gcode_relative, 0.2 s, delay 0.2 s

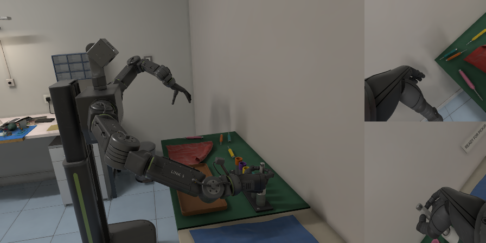R 618 -552 137, 71 71 -1, 71 -71 1, 6, tips 15 25 91, 15 49 92, 5 38 53, -8 36 47, -18 34 43. L 458 185 195, 0 0 -100, -100 0 0, 81, tips 13 10 103, 18 -89 104, 3 -90 105, -11 -90 102, -24 -88 86. Base. Camera 279 -1236 564, 12 94 -32, 99 -15 -7

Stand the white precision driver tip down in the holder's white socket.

T1 G91 G1 X0.0 Y0.0 Z0.0 A0.0 B0.0 C0.0 S0.0
